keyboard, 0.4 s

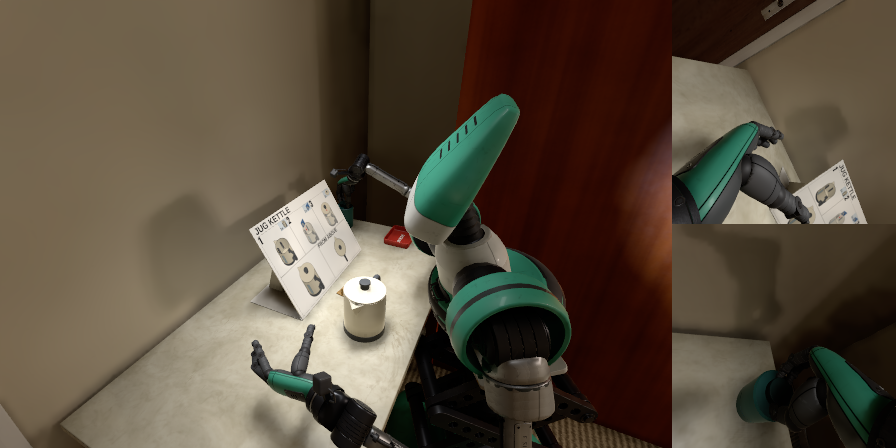R 22 596 1335, -1 100 0, -42 -1 91, 32, tips 15 21 124, 25 68 125, 7 67 125, -10 42 57, -22 41 51. L -119 531 516, -16 -13 98, 96 -27 12, 96, tips 15 12 123, 21 -106 124, 4 -106 125, -13 -107 122, -28 -104 102. Base. Camera 705, -1 46 89, 100 2 0

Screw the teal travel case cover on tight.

R> r3 s1 thumb -2 -28 8 index 3 16 4 middle 1 16 5 ring 0 -1 0
